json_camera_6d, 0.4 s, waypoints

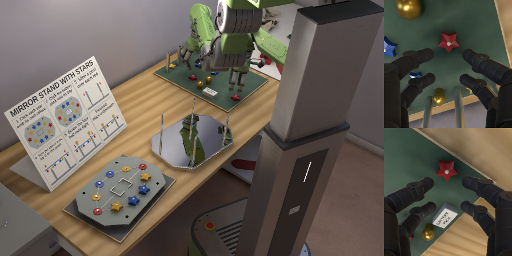R 182 -180 1954, -18 75 63, -7 63 -77, 34, tips 18 -25 147, 18 25 147, -18 25 147, -18 -25 147. L 6 -284 2057, -12 70 70, -93 18 -33, 34, tips 19 25 147, 18 -25 146, -18 -25 147, -18 25 146. Base. Camera 1172, 8 -77 -64
{"right": {"position": [0.182, -0.180, 1.954], "rotation": [0.981, 0.182, 0.058, -0.072, 0.631, -0.772], "gripper": 0.034, "thumb": [0.018, -0.025, 0.147], "index": [0.018, 0.025, 0.147], "middle": [-0.018, 0.025, 0.147], "ring": [-0.018, -0.025, 0.147]}, "left": {"position": [0.006, -0.284, 2.057], "rotation": [0.361, 0.691, -0.626, -0.925, 0.182, -0.334], "gripper": 0.034, "thumb": [0.019, 0.025, 0.147], "index": [0.018, -0.025, 0.146], "middle": [-0.018, -0.025, 0.147], "ring": [-0.018, 0.025, 0.146]}, "base": [0.000, 0.000, 0.000]}

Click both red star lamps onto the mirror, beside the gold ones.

{"right": {"position": [0.181, -0.164, 1.969], "rotation": [0.982, 0.178, 0.067, -0.064, 0.638, -0.768], "gripper": 0.034, "thumb": [0.018, -0.025, 0.146], "index": [0.018, 0.025, 0.147], "middle": [-0.018, 0.025, 0.147], "ring": [-0.018, -0.025, 0.147]}, "left": {"position": [0.004, -0.267, 2.070], "rotation": [0.372, 0.688, -0.623, -0.921, 0.188, -0.342], "gripper": 0.034, "thumb": [0.018, 0.025, 0.147], "index": [0.018, -0.025, 0.146], "middle": [-0.018, -0.025, 0.147], "ring": [-0.018, 0.024, 0.146]}, "base": [0.000, 0.000, 0.000]}
